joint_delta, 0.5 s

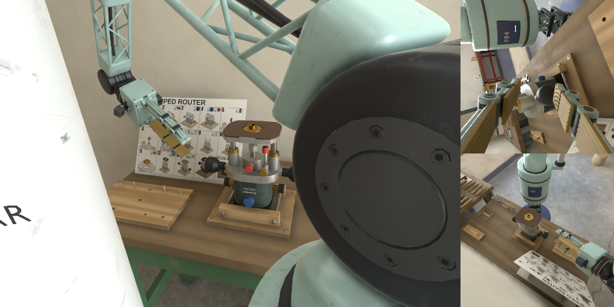R joints -20 60 83 -13 97 -84, 633 143 962, -72 -51 -48, 52 6 -85, 60. Torso joints 162. Base. Camera -82 164 1276, 87 -20 -45, -25 -97 -6

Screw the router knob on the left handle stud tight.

R459514551412545147500 B500500500
